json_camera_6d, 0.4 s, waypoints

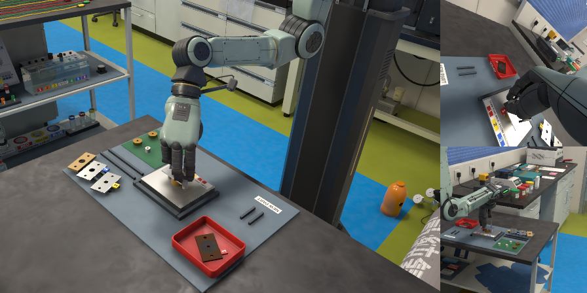R -77 55 925, -7 83 56, -14 54 -83, 5, tips 20 44 149, 31 68 150, 8 69 150, -14 51 67. Base. Camera 641, 8 -83 -56
{"arm": {"position": [-0.077, 0.055, 0.925], "rotation": [0.987, 0.139, -0.077, -0.141, 0.543, -0.827], "gripper": 0.005, "thumb": [0.020, 0.044, 0.149], "index": [0.031, 0.068, 0.150], "middle": [0.008, 0.069, 0.150], "ring": [-0.014, 0.051, 0.067]}, "base": [0.000, 0.000, 0.000]}

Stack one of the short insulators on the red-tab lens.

{"arm": {"position": [-0.076, 0.042, 0.916], "rotation": [0.987, 0.139, -0.077, -0.141, 0.543, -0.828], "gripper": 0.028, "thumb": [0.020, 0.032, 0.149], "index": [0.030, 0.078, 0.150], "middle": [0.008, 0.079, 0.150], "ring": [-0.013, 0.048, 0.076]}, "base": [0.000, 0.000, 0.000]}
